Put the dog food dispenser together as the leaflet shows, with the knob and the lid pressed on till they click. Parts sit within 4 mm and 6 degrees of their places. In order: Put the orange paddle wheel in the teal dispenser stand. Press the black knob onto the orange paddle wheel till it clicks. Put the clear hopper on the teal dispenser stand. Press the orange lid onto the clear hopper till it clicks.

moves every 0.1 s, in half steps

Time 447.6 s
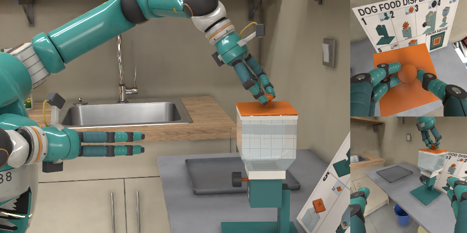C513 R468562474564517575577492436126t500425646i512574647m488574647e392616432 L542551513554582481467500406022t500520646i512479646m488482646e474504590

hold
hold
L500508500
L502516499
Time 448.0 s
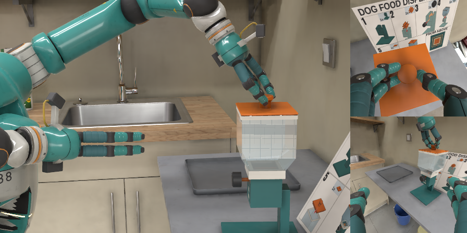C513 R468562474564517575577492436126t500425646i512574647m488574647e392616432 L542551513554582481467500406022t500520645i512479646m488482646e474504590

L503522498
L504526499
L506532498
L506534498
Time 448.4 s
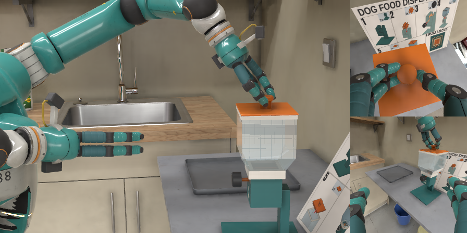C513 R468562474564517575577492436126t500425646i512574647m488574647e392616432 L542552513555582481467500406022t500519645i512479646m488482645e474505590

L506534498t500489496i500509498
L506534498
hold
hold
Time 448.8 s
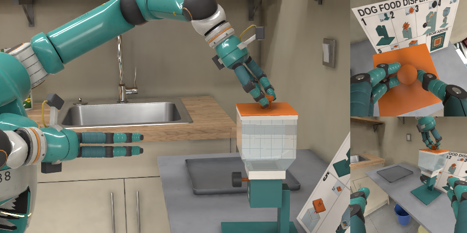C513 R467562474564517575577492436126t500425646i512574647m488574647e392617432 L543552513555582481467501406021t500519645i512479646m488482644e474505590

L502520499
L499508498
L497498500
L496488501
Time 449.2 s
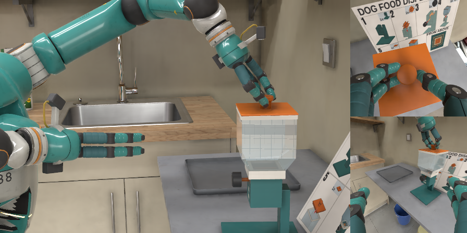C513 R468562474564517575577492436126t500425646i512574647m488574647e392617432 L542552513554583482467501406022t500519645i512479646m488482645e475505590

L496488501
hold
hold
hold
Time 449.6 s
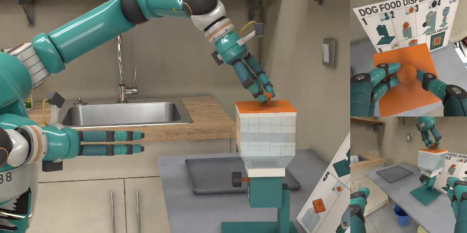C513 R468561474564517575577492436126t500425646i512574647m488574647e393616431 L542550513554582482467500405022t500519645i512479646m488482646e474504590

hold
L500504497e498494497
L502508499
L500506500
L500506500t500492497i500507498m500506498
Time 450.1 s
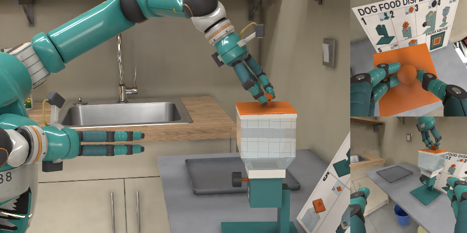C513 R468562474564517575577492436126t500425646i512574647m488574647e393616432 L542551513554582482467500406022t500520645i512479646m488482646e474504590

L500504500t500497499i500502499m500502499
Lt500501500i500499500m500499500
Lt500502500i500498500m500498500
Lt500503500i500497500m500496500
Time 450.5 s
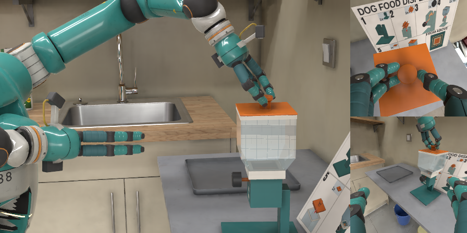C513 R468562474564517575577492436126t500425646i512574647m488574647e393616432 L542551513554582481467500406026t500522646i512477647m488480646e474504590

Lt500504500i500496500m500495500
Lt500508500i500491500m500491501
Lt500507500i500494500
Lt500505500i500497500
